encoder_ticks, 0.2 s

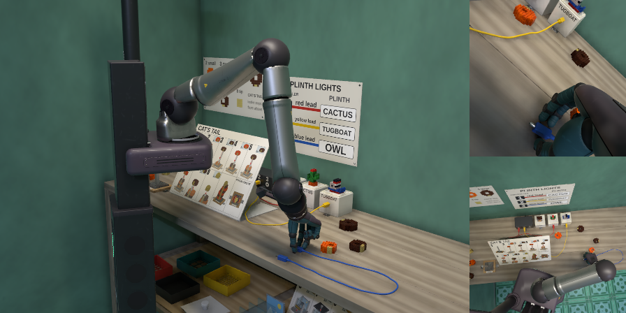R joints 51 65 -8 101 -106 -47 25, 355 -259 16, -3 5 -100, 83 56 0, 23, tips 15 27 124, 24 65 125, 6 65 125, -10 40 66, -21 39 59. Torso joints 792. Base. Camera -212 -1426 602, 29 93 -24, 95 -30 0
2625,2782,1951,3197,837,1512,2333,23,15,27,124,24,65,125,6,65,125,-10,40,66,-21,39,59,792,0,0,2048

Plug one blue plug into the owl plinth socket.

2626,2783,1952,3197,839,1513,2329,15,15,32,124,24,60,125,6,60,125,-10,40,66,-21,39,59,792,0,0,2048
